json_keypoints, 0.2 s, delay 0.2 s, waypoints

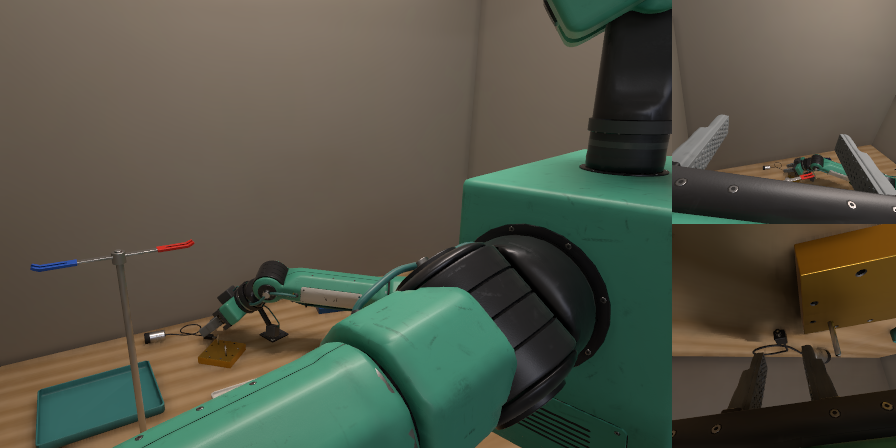R 820 87 34, 67 38 -64, -49 87 0, 36. L 385 555 691, 80 -60 -7, -60 -80 -3, 110. Base. Camera -80 553 567, 69 -67 -28, -70 -72 0
{"right": {"points": [739.8, 41.0, 110.2, 834.2, 62.0, 33.8, 806.4, 111.1, 33.8]}, "left": {"points": [288.7, 626.2, 699.9, 345.5, 502.6, 689.7, 423.6, 606.5, 693.3]}, "base": [0.0, 0.0, 0.000]}

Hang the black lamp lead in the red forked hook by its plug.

{"right": {"points": [741.1, 40.9, 101.1, 835.6, 61.9, 24.7, 807.9, 111.0, 24.8]}, "left": {"points": [288.6, 626.0, 700.1, 345.4, 502.4, 689.8, 423.4, 606.2, 693.5]}, "base": [0.2, -0.2, 0.000]}
